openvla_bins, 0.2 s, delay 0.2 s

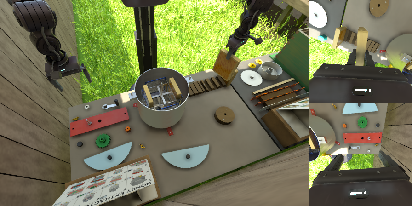R -340 -83 663, 1 53 85, -93 33 -19, 110. L 426 -264 873, 1 53 85, -80 52 -31, 23. Base. Camera 945, -1 -53 -85

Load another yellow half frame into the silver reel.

128 128 128 128 128 128 255 107 139 99 128 113 104 1 128 128 128
